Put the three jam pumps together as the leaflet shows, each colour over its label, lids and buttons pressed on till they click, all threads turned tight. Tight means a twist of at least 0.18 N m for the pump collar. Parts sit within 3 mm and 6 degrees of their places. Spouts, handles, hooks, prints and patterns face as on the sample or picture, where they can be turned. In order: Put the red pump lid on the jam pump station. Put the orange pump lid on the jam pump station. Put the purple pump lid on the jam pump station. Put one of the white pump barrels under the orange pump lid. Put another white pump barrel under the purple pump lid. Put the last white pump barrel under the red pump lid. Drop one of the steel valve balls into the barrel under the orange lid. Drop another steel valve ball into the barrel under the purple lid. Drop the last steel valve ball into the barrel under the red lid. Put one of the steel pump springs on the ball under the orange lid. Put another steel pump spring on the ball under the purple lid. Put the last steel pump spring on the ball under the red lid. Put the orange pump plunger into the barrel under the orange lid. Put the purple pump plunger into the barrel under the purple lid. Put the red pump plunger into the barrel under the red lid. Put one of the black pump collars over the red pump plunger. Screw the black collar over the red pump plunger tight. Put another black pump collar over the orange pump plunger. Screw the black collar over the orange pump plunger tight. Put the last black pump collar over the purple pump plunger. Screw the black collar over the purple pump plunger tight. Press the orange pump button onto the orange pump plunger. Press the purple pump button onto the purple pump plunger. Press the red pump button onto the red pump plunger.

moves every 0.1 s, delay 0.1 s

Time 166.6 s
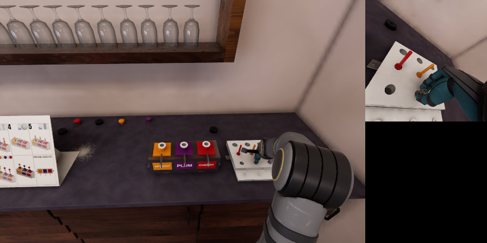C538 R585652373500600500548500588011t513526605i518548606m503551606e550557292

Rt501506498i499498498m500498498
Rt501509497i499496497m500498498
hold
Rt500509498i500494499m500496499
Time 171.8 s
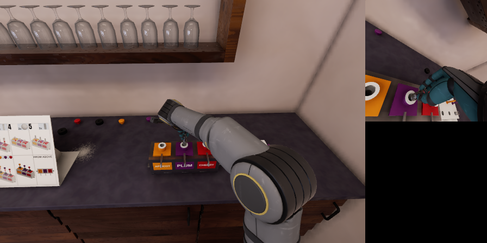C538 R502618377500600501548500588009t513527605i518547606m503551606e532554286

R499502502
hold
R500501500
R501502500
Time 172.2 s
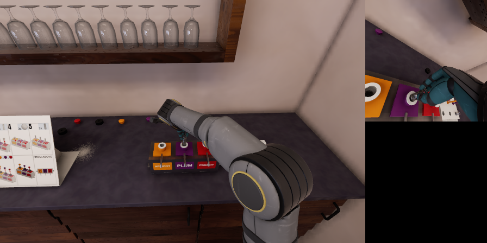C538 R502618377500600500548500588009t513527605i518547606m503551606e531554287

R501503500
R501504500
R501504500
hold
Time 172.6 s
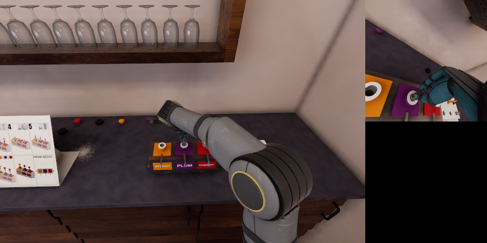C538 R502619377500600500548500588009t513527605i518547606m503551606e531554287

hold
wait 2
R501505501
R501510501
R501515500
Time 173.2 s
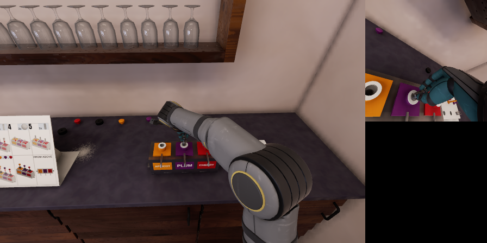C538 R502620377500600500548500588009t513527605i518547606m503551606e531555288

R501517500
R501516500
R501513500
R501508500
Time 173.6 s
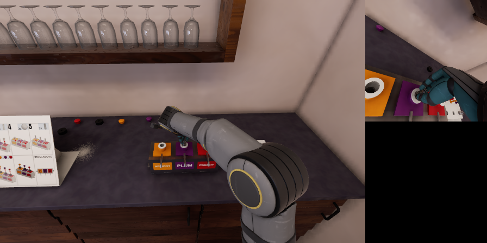C538 R502625377500600500548500588009t513527605i518547606m503551606e531555289

R501504500
hold
hold
hold
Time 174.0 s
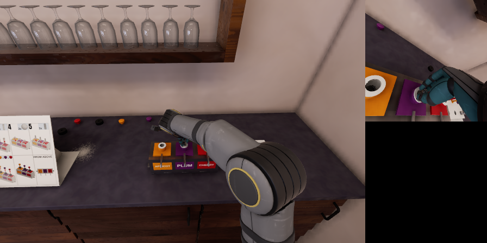C538 R502627377500600500548500588009t513527605i518547606m503551606e531555289

Rt500504499i500497499m500498499
Rt501500500i500499500m500499500
Rt500499500i500501500m500501500
Rt500499500i500502500m500502500
Rt500498500i500503500m500503500
